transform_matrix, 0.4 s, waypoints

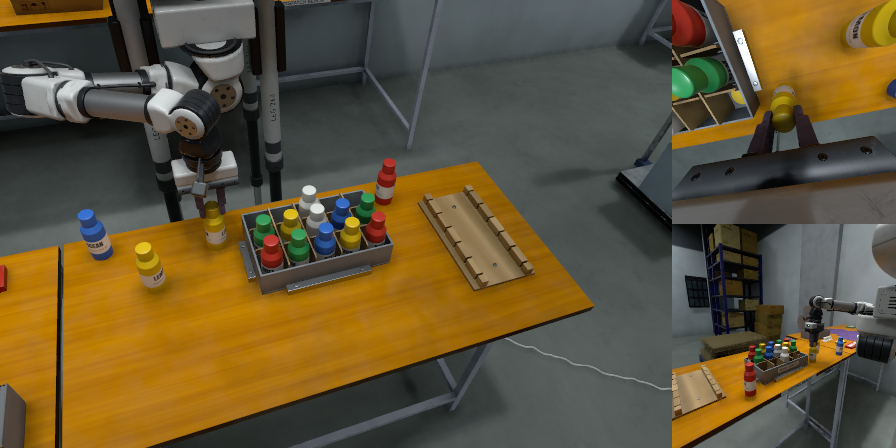R 542 -76 107, 0 0 -100, -1 -100 0, 27. Base. Camera 1255 -124 824, -62 28 -73, 34 94 6
matrix: 1.000 -0.010 0.002 0.542 -0.010 -1.000 -0.001 -0.076 0.002 0.001 -1.000 0.107; gripper: 0.027
base: 0.000 0.000 0.000

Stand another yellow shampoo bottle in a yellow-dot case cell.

matrix: 1.000 -0.010 0.002 0.543 -0.010 -1.000 -0.001 -0.066 0.002 0.001 -1.000 0.161; gripper: 0.021
